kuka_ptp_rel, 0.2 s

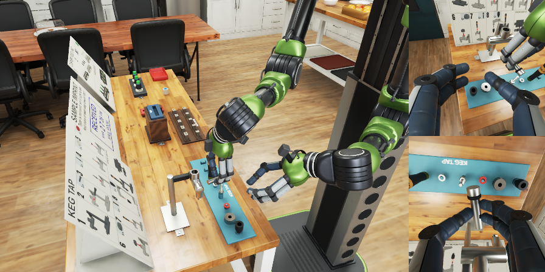R joints -44 33 65 -36 -112 -66, 529 130 133, 7 6 -100, -21 98 5, 9, tips 0 -14 144, 12 12 147, -12 12 146. L joints 33 -17 119 67 -98 32, 472 250 189, 82 -23 -53, -27 -96 0, 23, tips 0 21 146, 12 -20 146, -12 -20 146. Torso joints 781. Base. Camera 738 747 735, -22 -79 -57, -96 28 -1

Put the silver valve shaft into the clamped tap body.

R: PTP_REL {A1 0.02, A2 0.02, A3 -1.27, A4 0.29, A5 1.02, A6 0.78}
R: GRIP(0.0)
L: PTP_REL {A1 0.05, A2 -0.22, A3 -1.12, A4 -0.16, A5 0.48, A6 -1.25}
L: GRIP(23.5)
SET_torso({t1 9.6})
